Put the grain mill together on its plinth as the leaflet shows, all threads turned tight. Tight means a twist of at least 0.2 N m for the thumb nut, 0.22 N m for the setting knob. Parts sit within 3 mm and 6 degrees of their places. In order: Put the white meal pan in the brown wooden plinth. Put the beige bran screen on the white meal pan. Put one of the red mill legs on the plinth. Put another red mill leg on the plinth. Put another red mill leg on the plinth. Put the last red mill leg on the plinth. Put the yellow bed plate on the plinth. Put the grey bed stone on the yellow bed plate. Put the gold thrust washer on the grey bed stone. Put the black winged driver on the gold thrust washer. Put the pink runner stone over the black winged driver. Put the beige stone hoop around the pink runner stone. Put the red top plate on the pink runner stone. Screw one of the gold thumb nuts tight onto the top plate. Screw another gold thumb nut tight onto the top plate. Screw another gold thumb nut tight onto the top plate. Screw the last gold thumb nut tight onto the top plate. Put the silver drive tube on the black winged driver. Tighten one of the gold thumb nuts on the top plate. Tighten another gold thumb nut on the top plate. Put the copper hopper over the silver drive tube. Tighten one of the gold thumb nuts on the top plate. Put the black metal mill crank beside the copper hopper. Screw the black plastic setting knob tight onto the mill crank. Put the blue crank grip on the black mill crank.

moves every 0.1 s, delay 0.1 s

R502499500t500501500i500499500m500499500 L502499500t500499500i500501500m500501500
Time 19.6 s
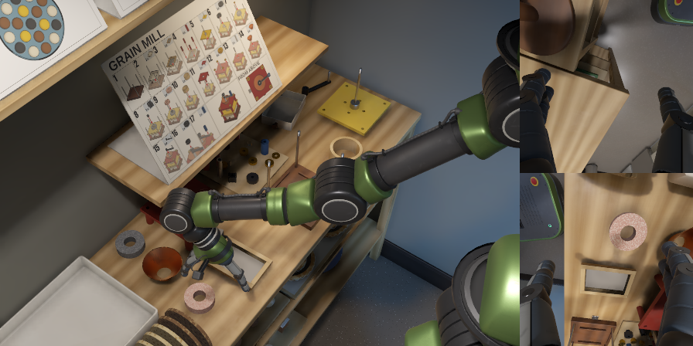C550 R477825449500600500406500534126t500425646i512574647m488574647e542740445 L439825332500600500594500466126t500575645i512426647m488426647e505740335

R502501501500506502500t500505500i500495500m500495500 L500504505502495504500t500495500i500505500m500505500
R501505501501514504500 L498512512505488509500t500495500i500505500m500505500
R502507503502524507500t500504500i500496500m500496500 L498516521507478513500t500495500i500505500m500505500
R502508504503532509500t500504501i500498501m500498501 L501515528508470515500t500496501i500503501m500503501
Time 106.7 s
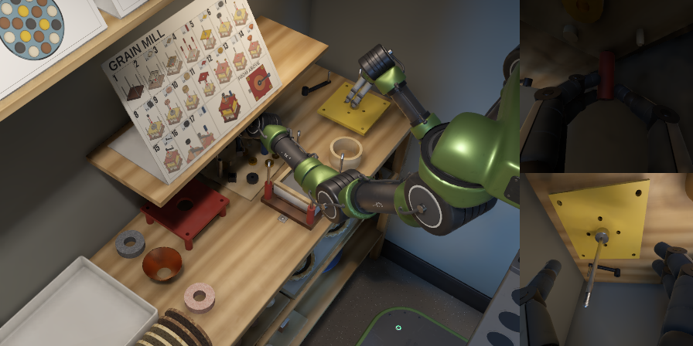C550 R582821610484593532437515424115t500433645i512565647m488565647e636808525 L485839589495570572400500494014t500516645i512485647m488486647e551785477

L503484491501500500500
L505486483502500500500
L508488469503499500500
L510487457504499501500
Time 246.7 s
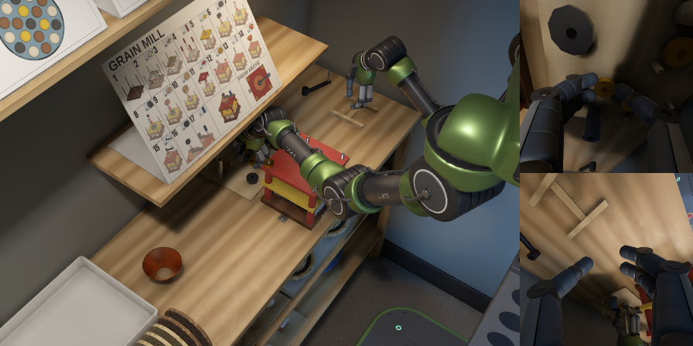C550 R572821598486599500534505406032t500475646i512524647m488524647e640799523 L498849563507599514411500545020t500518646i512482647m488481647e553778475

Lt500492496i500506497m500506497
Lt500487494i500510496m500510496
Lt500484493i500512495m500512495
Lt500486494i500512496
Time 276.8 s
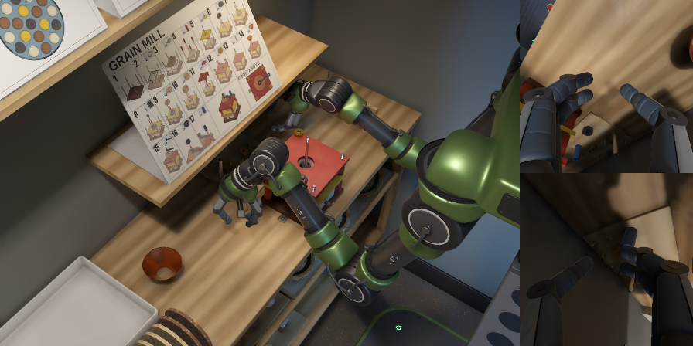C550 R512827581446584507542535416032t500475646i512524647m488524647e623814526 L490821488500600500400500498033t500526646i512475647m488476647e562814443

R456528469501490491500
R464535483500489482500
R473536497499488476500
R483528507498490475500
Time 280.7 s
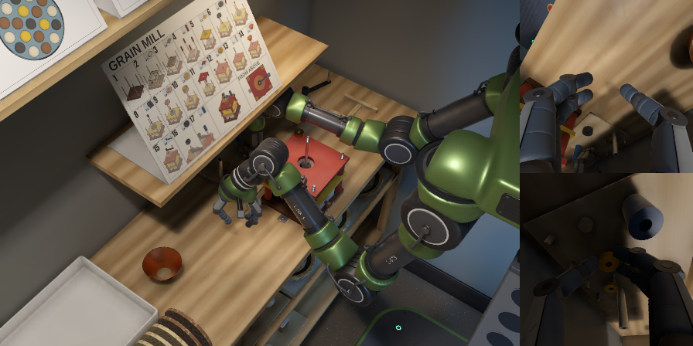C550 R492845572474596488561507421017t500483645i512517646m488519647e598801533 L490821488500600500400500498033t500526646i512475647m488476647e562814443

R514477498495526527500
R523465502496531526500
R530455504497533523500t500511496i500492498m500489496
R536447502497534518500t500512495i500491497m500488496
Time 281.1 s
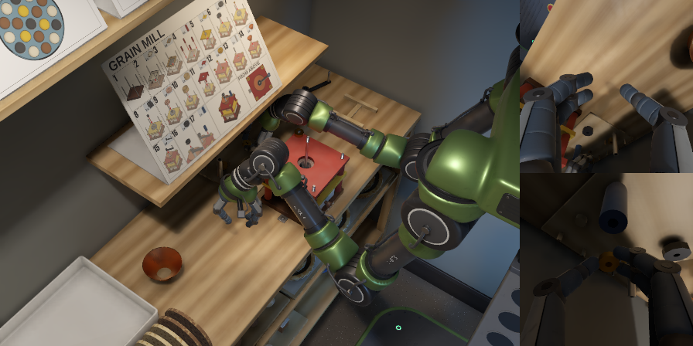C550 R497837573447585495534516407017t500483645i512517646m488519647e609808528 L490821488500600500400500498033t500526646i512475647m488476647e562814443

R538444496498533513500t500514494i500490496m500487495
R537445484499530508500
R534448472499527503500t500513495i500490497m500486495
R529452460498521497500
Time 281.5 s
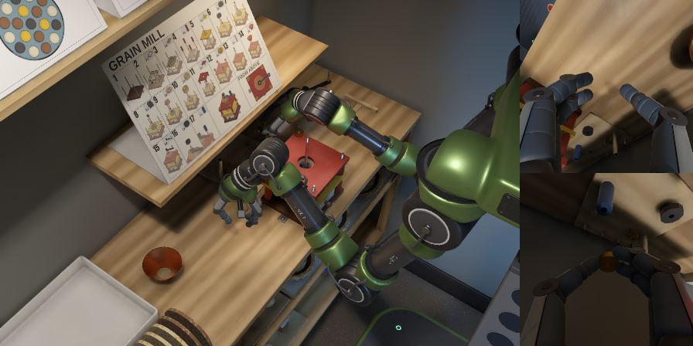C550 R509819571437576516496517401016t500484645i512516646m488519647e619813522 L490821488500600500400500498033t500526646i512475647m488476647e562814443

R523457450497515490500
R517463443495505484500
R512469438493495479500
R512479436492482476500
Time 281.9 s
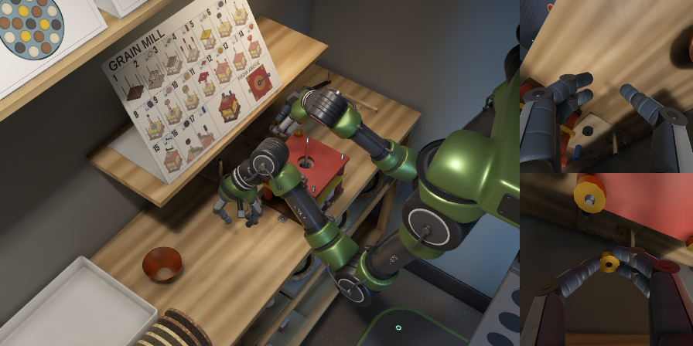C550 R516805555448582522482515403016t500484645i512516646m488519647e614812517 L490821488500600500400500498033t500526646i512475647m488476647e562814443

R515487435492472475500
R520495438494464477500
R523499442496459480500
R527502446498457483500
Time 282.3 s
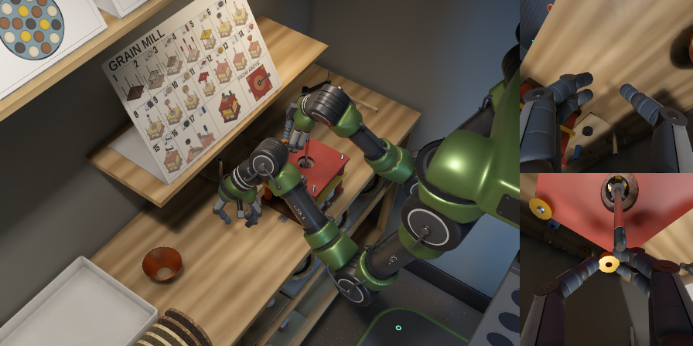C550 R522801534468595503515508402016t500484645i512516646m488519647e606808514 L490821488500600500400500498033t500526646i512475647m488476647e562814443

R529503450499456487500
R531505454500456490500
R531507459500459493500
R526512469500467495500
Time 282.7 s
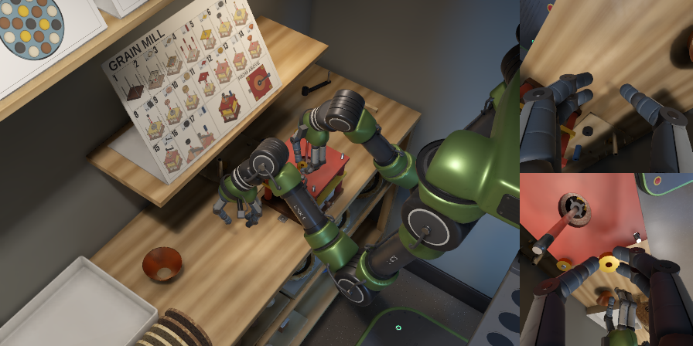C550 R532803517485598490562502421016t500484645i512516646m488519647e610810511 L490821488500600500400500498033t500526646i512475647m488476647e562814443

R519515479500477497500
R511512488500487499500t500511496i500492497m500488496
Rt500508497i500494497m500490496
hold
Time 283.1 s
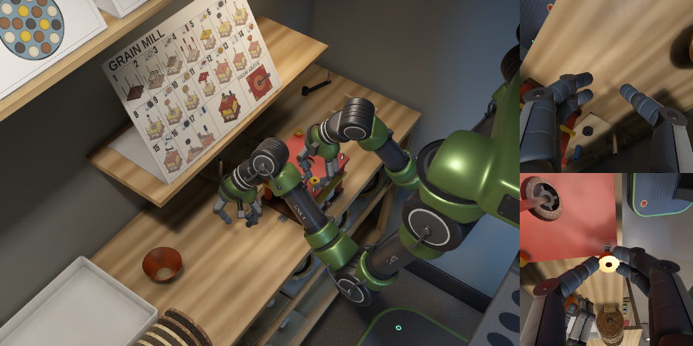C550 R538807510491599488580500440017t500484645i512516646m488519647e617813510 L490821488500600500400500498033t500526646i512475647m488476647e562814443

R501500500i500494498
Rt500509497m500490497
hold
hold
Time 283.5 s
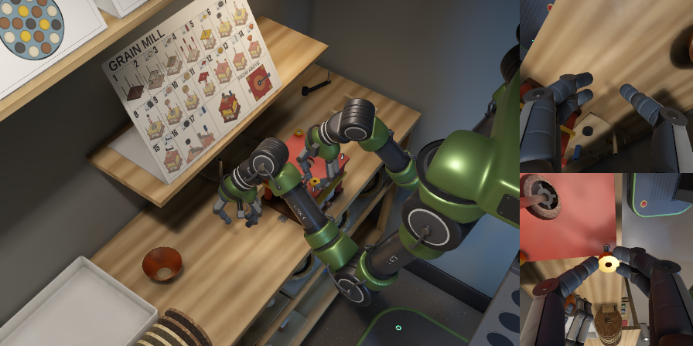C550 R538808510491599488581500441017t500483645i512516646m488518646e618813510 L490821488500600500400500498033t500526646i512475647m488476647e562814443

hold
R501500501500500499500
R501502502
R500504502
R501505502
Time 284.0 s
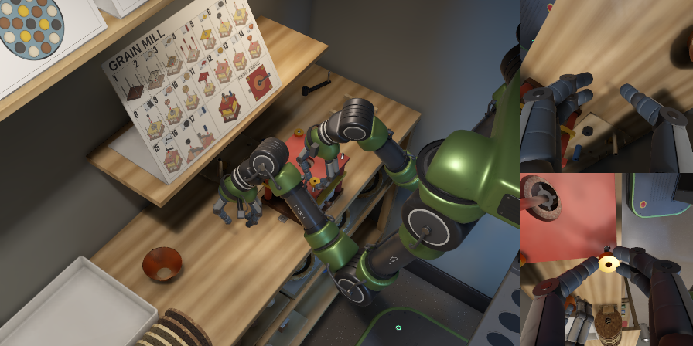C550 R538808510492599487580499441017t500483645i512516646m488518646e618813510 L490821488500600500400500498033t500526646i512475647m488476647e562814443

R501506501
R502506500
R501507500
R501507500501500500500
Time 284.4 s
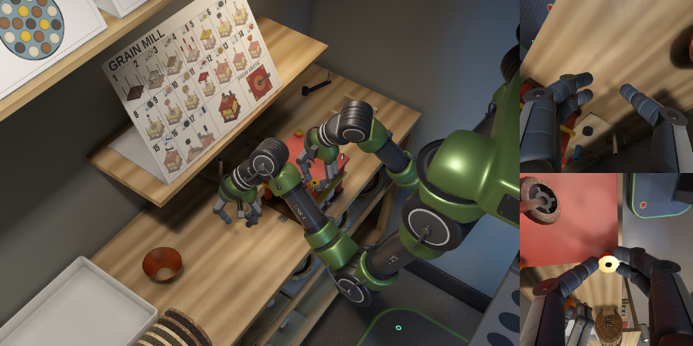C550 R538811510492599487580499441017t500483645i512516646m488518646e619814510 L490821488500600500400500498033t500526646i512475647m488476647e562814443

R501507500
R501506500
R501505500
hold
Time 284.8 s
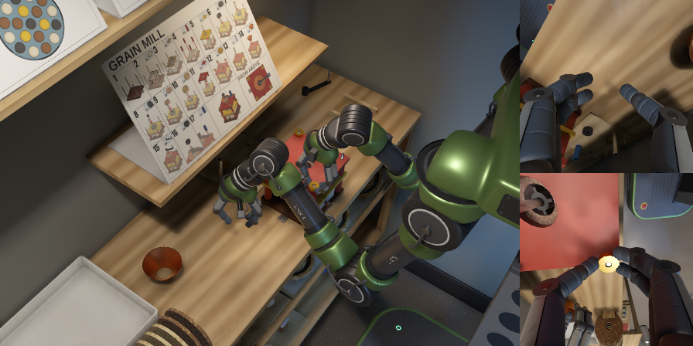C550 R537813510492599488580499441017t500483645i512516646m488519647e621814510 L490821488500600500400500498033t500526646i512475647m488476647e562814443

Rt500509497i500493498m500489496
Rt500511496i500492497m500488495
Rt500512496i500491497m500487496
Rt500513495m500486495
R501499500
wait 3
R501500500t500510497i500493498m500489497
Rt500504499i500497499m500496499
Rt500499500i500501500m500501500
Rt500498500i500502500m500502500
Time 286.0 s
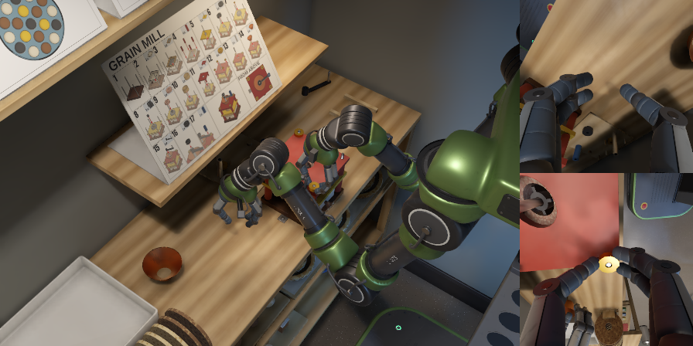C550 R538813510492599488580499441018t500483645i512517646m488519647e621814510 L490821488500600500400500498033t500526646i512475647m488476647e562814443

Rt500497500i500503500m500503500
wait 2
Rt500498500i500502500m500499500
Rt500498500m500499500
R501500497506500496500
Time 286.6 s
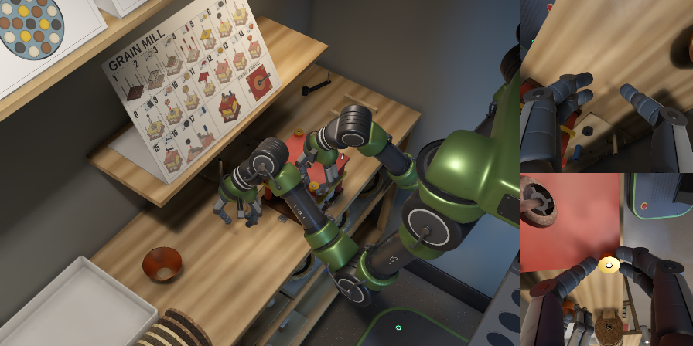C550 R537813511492599488580499441025t500479645i512520646m488522647e621814510 L490821488500600500400500498033t500526646i512475647m488476647e562814443

R502501494511500492500t500499500i500501500
R506501490512500492500
R513500489t500499500m500501500
R519500501
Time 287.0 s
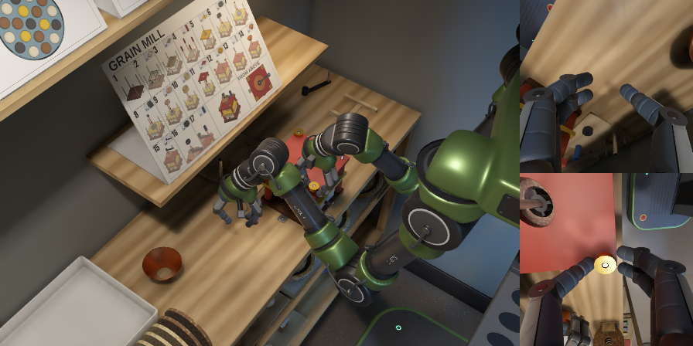C550 R538813509499600499580500441028t500476645i512521646m488521647e618814508 L490821488500600500400500498033t500526646i512475647m488476647e562814443

R523500516
R512500528t500508499
R495499530t500508499
R478499512t500503500
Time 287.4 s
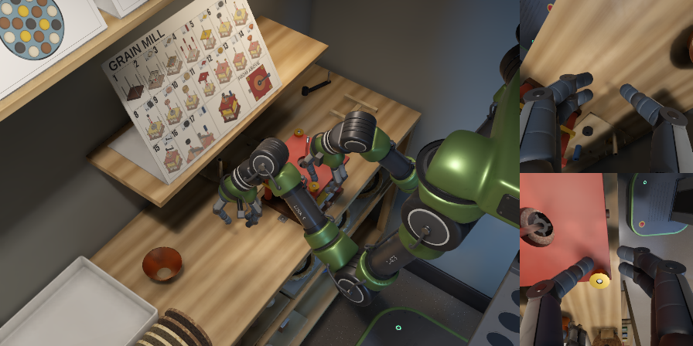C550 R543813514500600500580500441028t500477645i512521646m488522647e622815509 L490821488500600500400500498033t500526646i512475647m488476647e562814443

R469500488t500499500
R468500468
R470499458t500499500m500494499
R488500462m500488498
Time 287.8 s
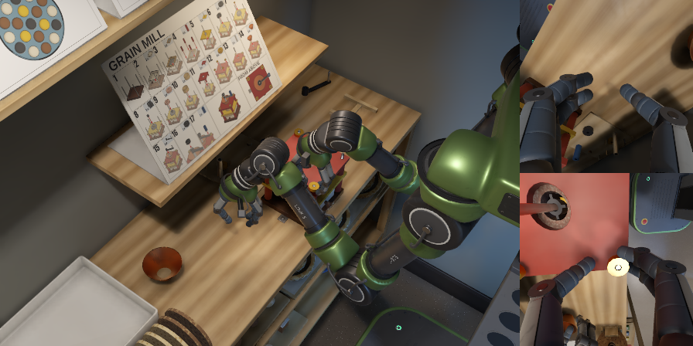C550 R535814511501600500581499441034t500477645i512527647m488529648e615812508 L490821488500600500400500498033t500526646i512475647m488476647e562814443

R508500470500501501500m500494499
R526500492i500493499m500499500
R533499512i500498500
R533499528
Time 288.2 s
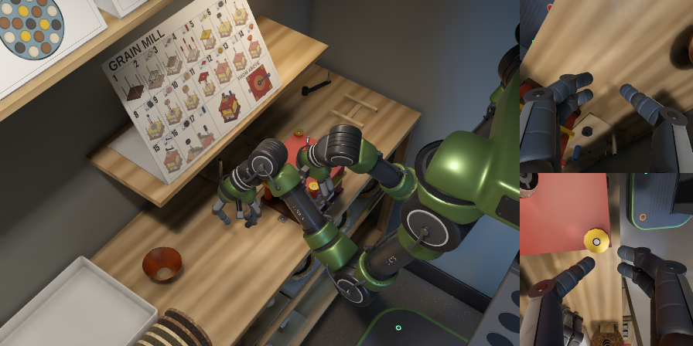C550 R536814503500600500580500440027t500477645i512521646m488521646e615812505 L489821488500600500400500498033t500526646i512475647m488476647e562814443

R528500535i500501500
R515501538
R496500533t500510498
R478499512t500503499
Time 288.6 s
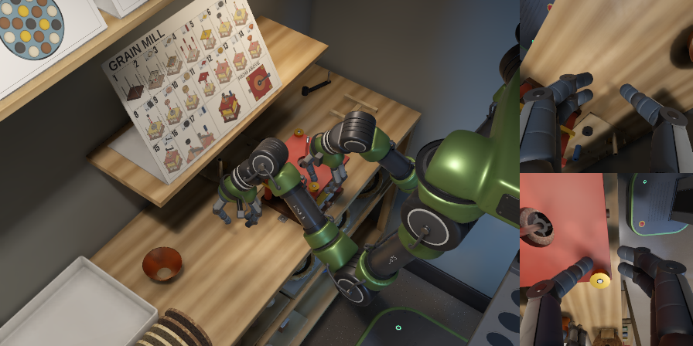C550 R543814514500600500580500440028t500476646i512522646m488521647e622815509 L490821488500600500400500498033t500526646i512475647m488476647e562814443

R470499487
R468500467t500499500
R469499458
R487500462m500489498
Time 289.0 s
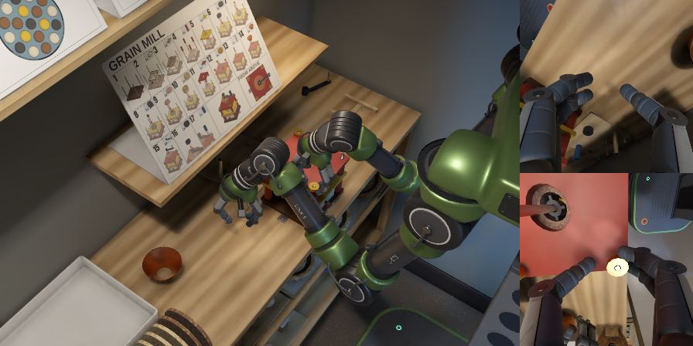C550 R535814511501600500580499440033t500478645i512527647m488529648e616812508 L490821488500600500400500498033t500526646i512475647m488476647e562814443

R509500471i500491499m500495499
R527500492i500493499m500499499
R534499512i500498500m500501500
R532499528m500501500
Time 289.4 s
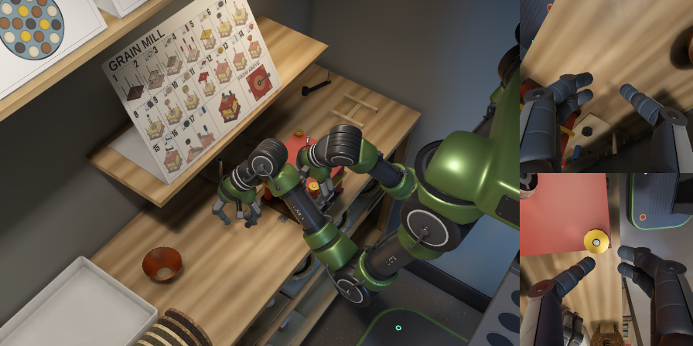C550 R536814503500600500580500440027t500477645i512522646m488521646e615812505 L490821488500600500400500498033t500526646i512475647m488476647e562814443

R527500535
R514501537t500509499
R496500533t500510498
R478499512t500503499
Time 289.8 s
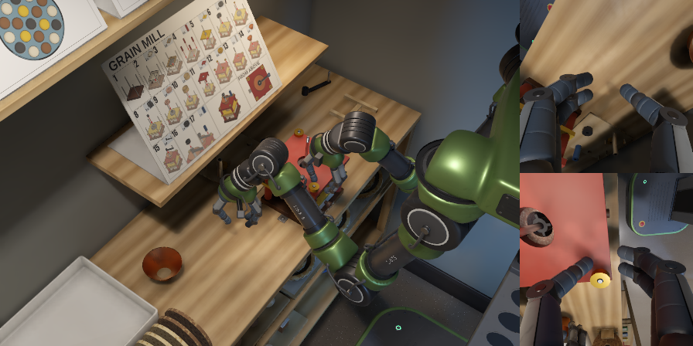C550 R543814514500600500580500440028t500476646i512522647m488522646e622815509 L490821488500600500400500498033t500526646i512475647m488476647e562814443

R470499488
R468500467t500499500
R469499458t500499501
R487500462m500488499
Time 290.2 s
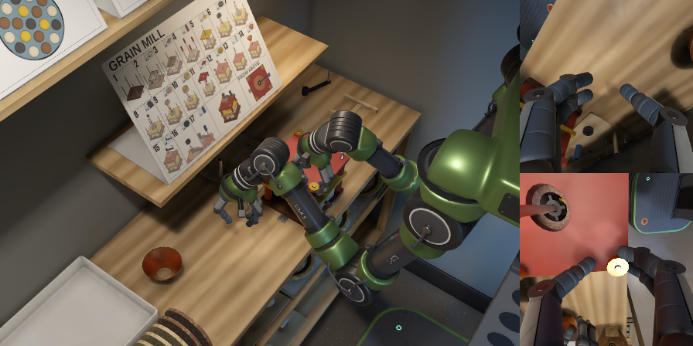C550 R535814511501600500580499440033t500478645i512527647m488529648e616813509 L490821488500600500400500498033t500526646i512475647m488476647e562814443

R509500471i500491498m500494499
R527500492i500493499m500498500
R534499512i500498500m500501500
R532499528
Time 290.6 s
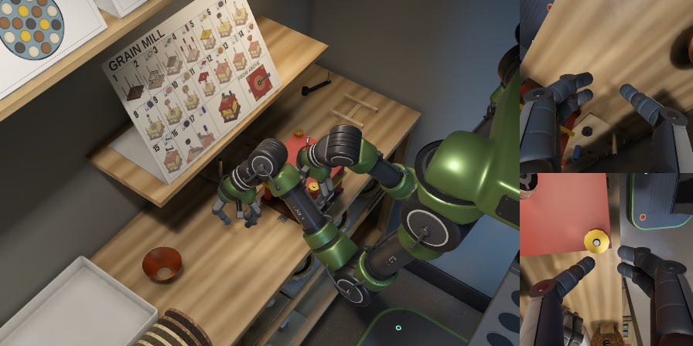C550 R536814503500600500580500440027t500477646i512521646m488521646e615812505 L490821488500600500400500498033t500526646i512475647m488476647e562814443

R527500535
R514501537t500509498
R496500533t500510498
R478499512t500503499
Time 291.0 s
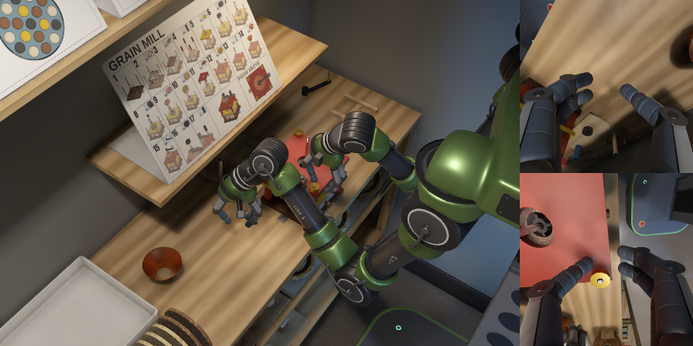C550 R543814514500600500580500440028t500476646i512521647m488522647e622815509 L490821488500600500400500498033t500526646i512475647m488476647e562814443

R470500487
R468500467t500499500
R469499458t500499500m500495499
R487499462m500489498
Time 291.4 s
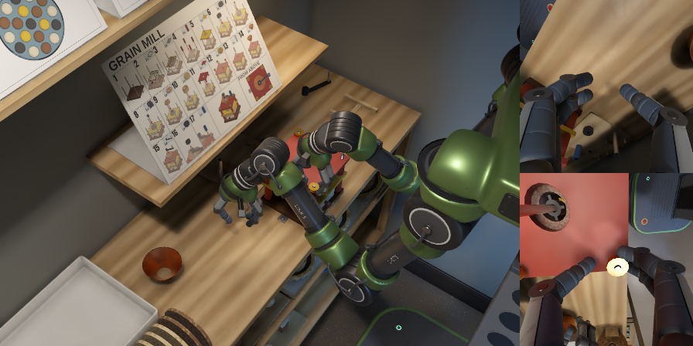C550 R535814511501600500580499440033t500478645i512527648m488529648e616813509 L490821488500600500400500498033t500526646i512475647m488476647e562814443

R508500471i500491498
R527500492i500493498m500499500
R534500512i500498499
R533499528
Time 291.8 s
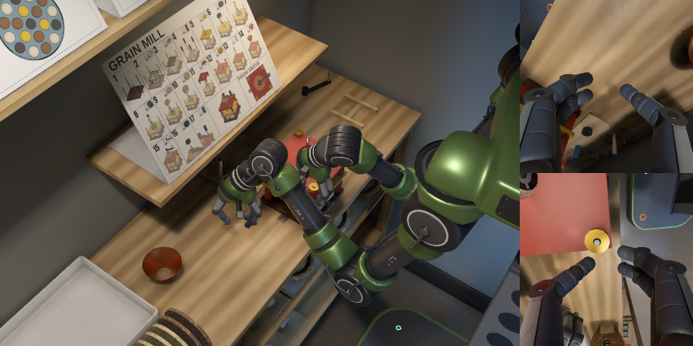C550 R536814503500600500580500440027t500477645i512521646m488521646e615812505 L490821488500600500400500498033t500526646i512475647m488476647e562814443

R527499535
R514501537
R496500533t500510498
R479499512t500503499
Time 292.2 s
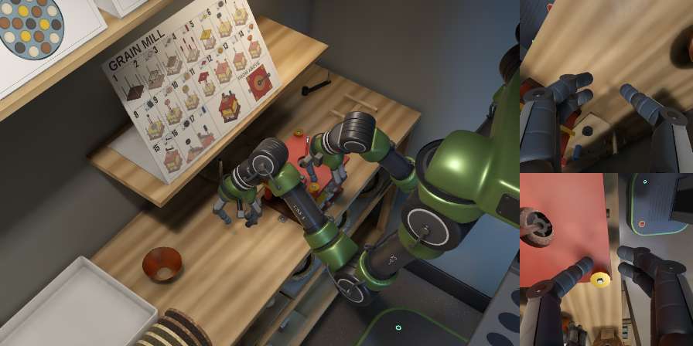C550 R543814514500600500580500440028t500476646i512521646m488522647e622815509 L490821488500600500400500498033t500526646i512475647m488476647e562814443

R470499487
R467500467t500499501
R469499458
R487500462m500489498
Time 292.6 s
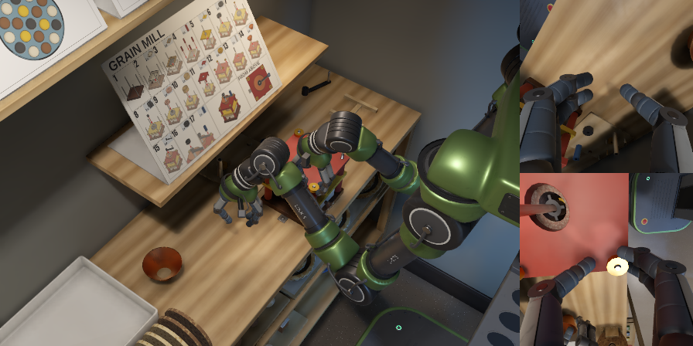C550 R535814511501600500580499440033t500478645i512527647m488529648e616813509 L490821488500600500400500498033t500526646i512475647m488476647e562814443

R508500471
R527500492i500493500m500498500
R533499511i500498500
R526499517m500501500
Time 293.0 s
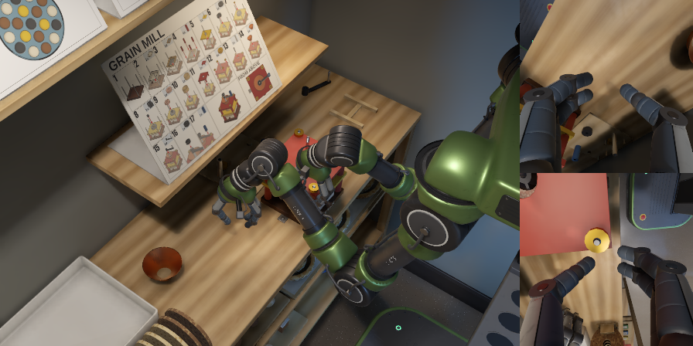C550 R536814503500600500580500440027t500477646i512521647m488521647e615812505 L489821488500600500400500498033t500526646i512475647m488476647e562814443

Ri500501500
Rt500508498
Rt500511497
Rt500513497
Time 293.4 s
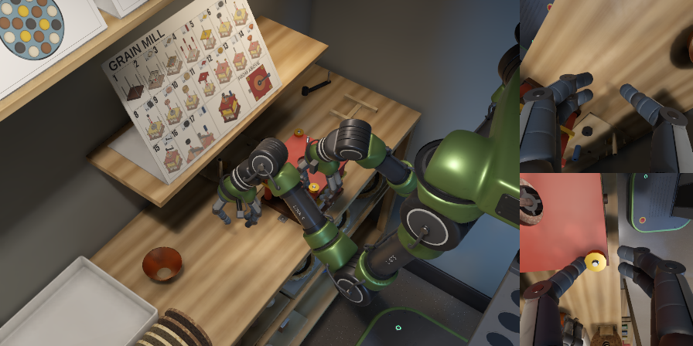C550 R540814507499600500580501440036t500468647i512522647m488522646e620814507 L490821488500600500400500498033t500526646i512475647m488476647e562814443

Rt500515496
Rt500517496
R505500501t500518495
R512500511t500519495
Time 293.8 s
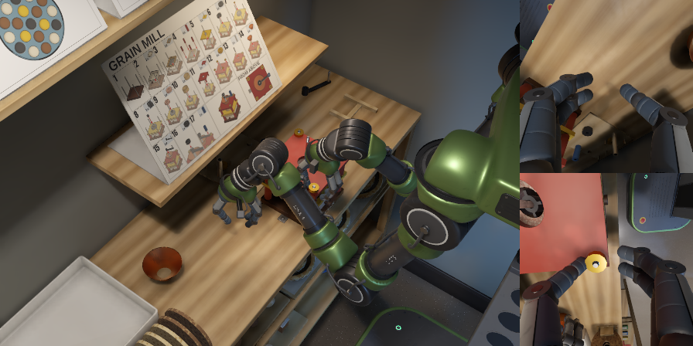C550 R540814507499600500580501440036t500469647i512522647m488522646e620814507 L490821488500600500400500498033t500526646i512475647m488476647e562814443

R518500522t500521495
R509500530t500521495
R493499528t500516495
R476499509t500499501
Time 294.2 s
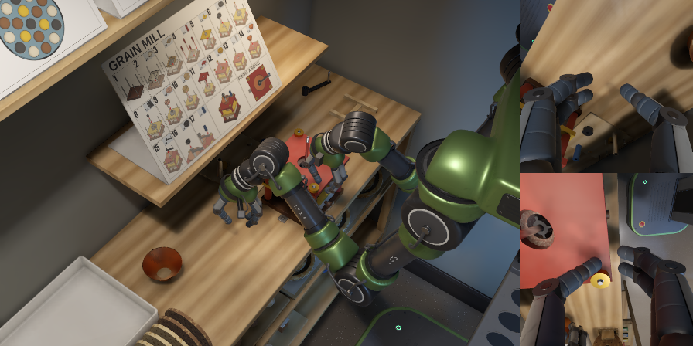C550 R543814514500600500580500440017t500488642i512522647m488522646e623815509 L490821488500600500400500498033t500526646i512475647m488476647e562814443

R469500486t500490503
R467500467t500488504
R471499458m500494499
R490499462t500496501m500488498
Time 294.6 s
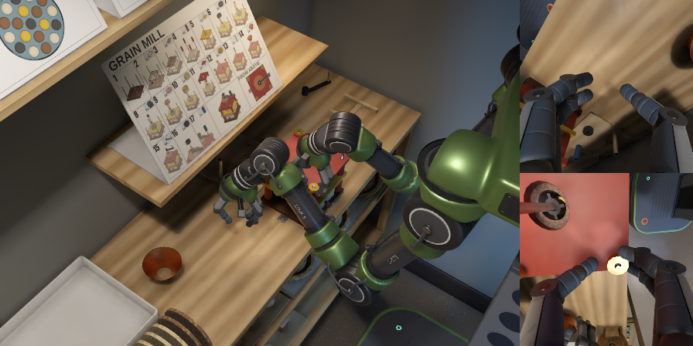C550 R534814511501600500580499440031t500480645i512528648m488529648e616813508 L490821488500600500400500498033t500526646i512475647m488476647e562814443

R510500471i500490498m500493499
R527500493t500499500i500494499m500498500
R532500512m500501500
R524499517i500499500
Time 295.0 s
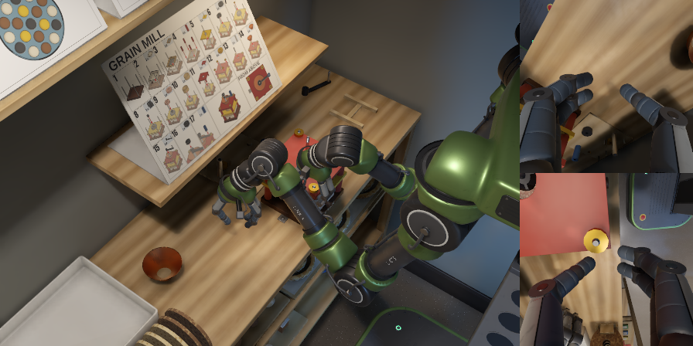C550 R536814503500600500580500440026t500477645i512522647m488521646e616812505 L489821488500600500400500498033t500526646i512475647m488476647e562814443

R513499512i500501500
R510500510i500501500
Rt500505499
Rt500506499
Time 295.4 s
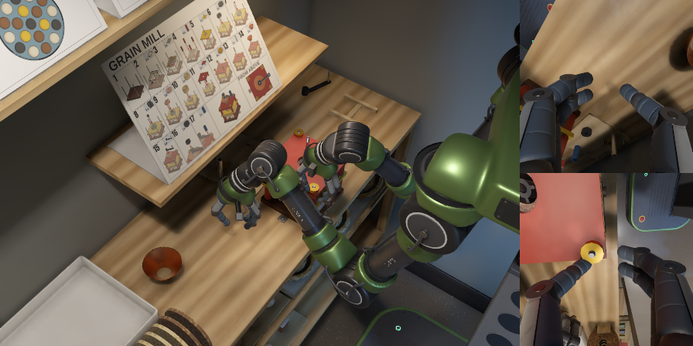C550 R539814504499600499582500442032t500473646i512522647m488522646e619814507 L489821487500600500400500498033t500526646i512475647m488476647e562814442

Rt500508498
Rt500510498
Rt500512497
Rt500513497
R507501508t500514496
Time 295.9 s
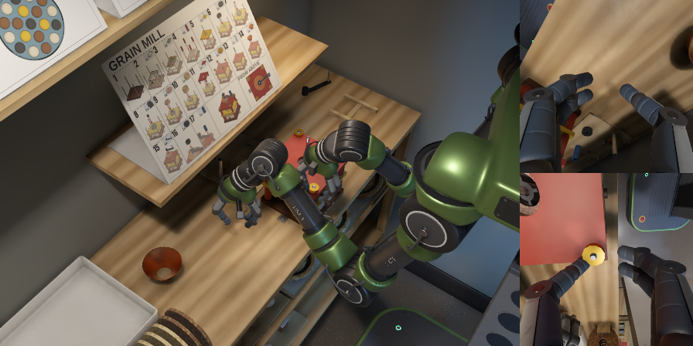C550 R539814505499600499582501442034t500471647i512522647m488522646e620814507 L489821488500600500400500498033t500526646i512475647m488476647e562814443

R502501512t500515496
R499501515501499499500t500516496
R500501514502488500500t500515496
R502500507501475502500t500514496
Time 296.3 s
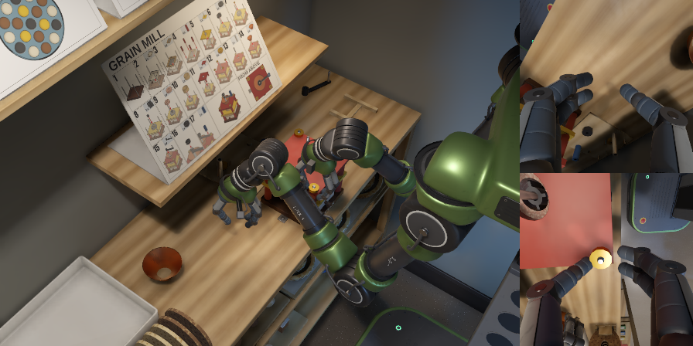C550 R538814508500600500582500443028t500477645i512522647m488522646e619814507 L490821488500600500400500498033t500526646i512475647m488476647e562814443

R502500501502467503500
R502499498502468504500t500502499i500495500m500495500
R502499498501478503500t500499500
R502499498t500498500i500499499
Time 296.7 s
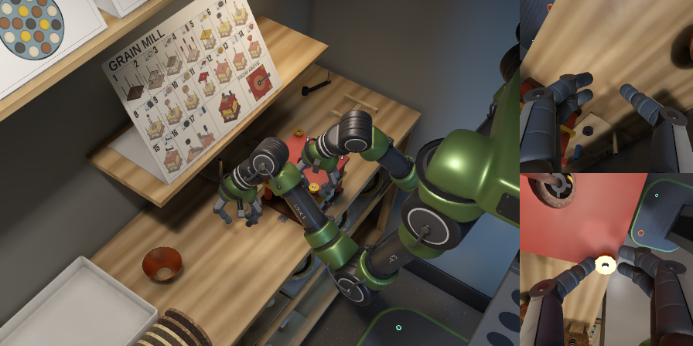C550 R538814510496600501596504474026t500479645i512523647m488520646e622815509 L490821488500600500400500498033t500526646i512475647m488476647e562814443

Rt500499500m500495500
Ri500499499m500495500
Rt500499500m500495500
Ri500499500m500495500
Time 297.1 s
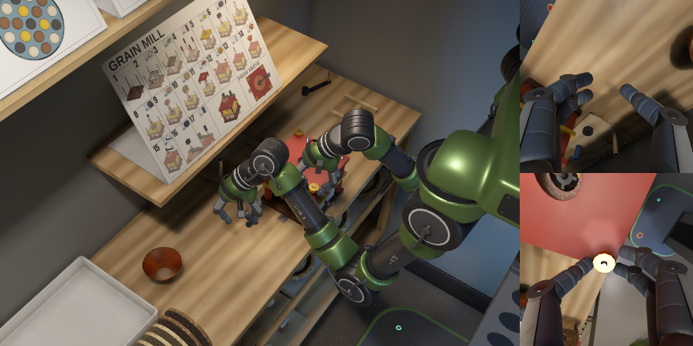C550 R538814509495600501598505480026t500476645i512524647m488514647e624815510 L490821488500600500400500498033t500526646i512475647m488476647e562814443

Rt500509498i500492498m500494498
Rt500521492i500483494m500485493
Rt500524490i500481493m500483491
Rt500525488i500478491m500481490
Rt500527487i500475490m500480490
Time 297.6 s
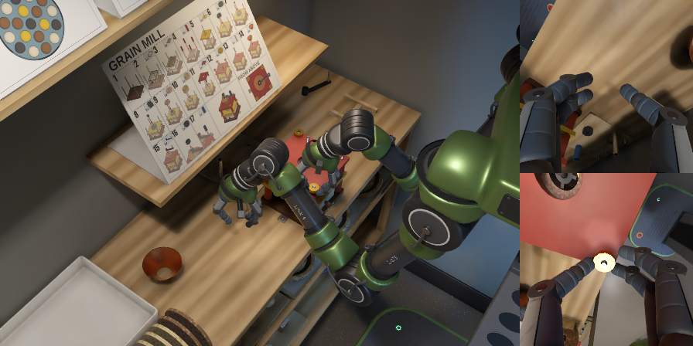C550 R538814509495600501598505480022t500478644i512523647m488512646e623815510 L490821488500600500400500498033t500526646i512475647m488476647e562814443

Rt500529485i500472488m500478489
Rm500480490
Rt500528486
Ri500471487m500483491
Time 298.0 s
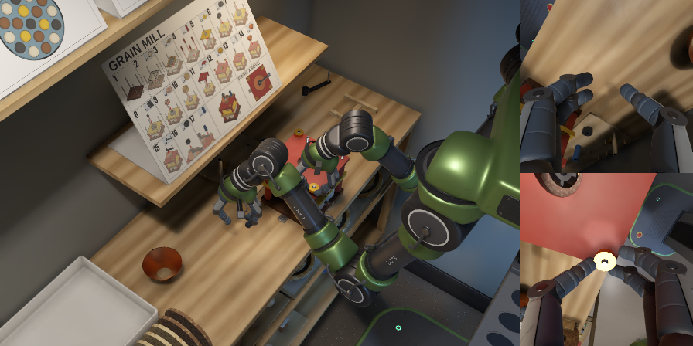C550 R538815508496600501598504479019t500480643i512523647m488508644e623815510 L490821488500600500400500498033t500526646i512475647m488476647e562814443

hold
R503498502501506501500
R503498502501514501500
R502498502501521501500
R503498502500524501500
